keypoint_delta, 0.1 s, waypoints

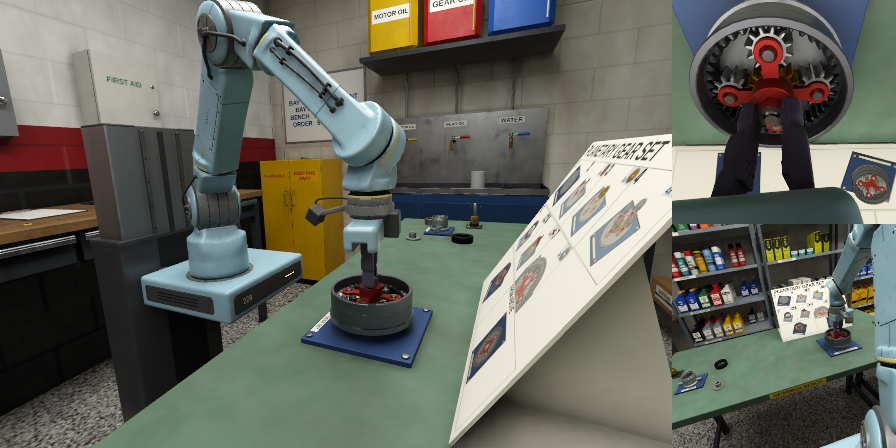R 46 172 478, 0 100 0, 26 -1 96, 18. Camera 256, -1 20 98, 100 3 0

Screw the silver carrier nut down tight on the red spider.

R505500497495500521502500478
